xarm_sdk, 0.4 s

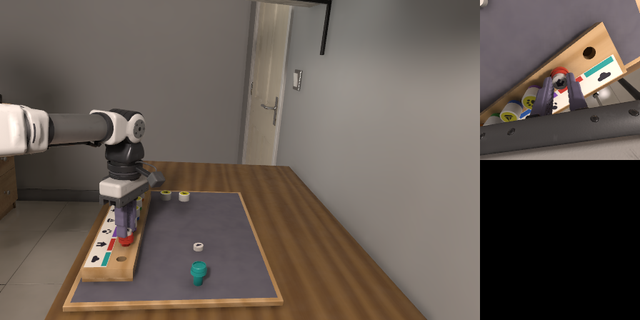R 572 -118 79, 1 0 -100, -64 -76 0, 21. Base. Camera 478 -851 459, 41 87 -28, 91 -41 9
arm.set_servo_cartesian([572.4, -117.6, 78.9, -179.8, -0.5, -40.1])
arm.set_gripper_position(162)
base.move(0.0, 0.0, 0.0)

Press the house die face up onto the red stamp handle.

arm.set_servo_cartesian([572.4, -117.4, 75.1, -179.7, -0.5, -40.1])
arm.set_gripper_position(270)
base.move(-0.1, 0.0, 0.0)
